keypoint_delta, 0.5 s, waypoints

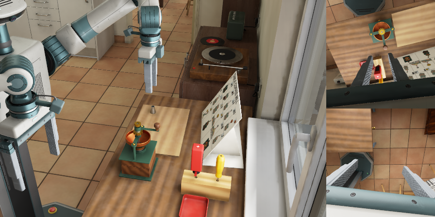R -308 620 693, 0 100 0, -36 0 -93, 128. L -38 653 1173, 1 100 0, 28 0 96, 44. Base. Camera 1080, 0 54 84, 100 -1 0

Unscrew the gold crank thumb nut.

R501500500500501500500501500 L445610532494500501502500499 B500500500
